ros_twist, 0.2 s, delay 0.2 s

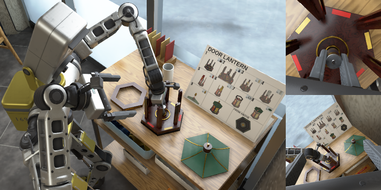R 322 -167 547, 73 49 -48, 43 -87 -24, 110. L 450 182 77, 21 -4 -98, -20 -98 0, 25. Base. Camera 410 -696 1133, -4 67 -74, 100 5 -1

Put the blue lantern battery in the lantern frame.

right_twist: {linear: {x: 0.000, y: 0.000, z: 0.000}, angular: {x: 0.00, y: 0.00, z: 0.00}}
right_gripper: {position: 0.110}
left_twist: {linear: {x: 0.000, y: 0.004, z: -0.023}, angular: {x: 0.00, y: 0.00, z: 0.00}}
left_gripper: {position: 0.014}
cmd_vel: {linear: {x: 0.000, y: 0.000}, angular: {z: 0.00}}
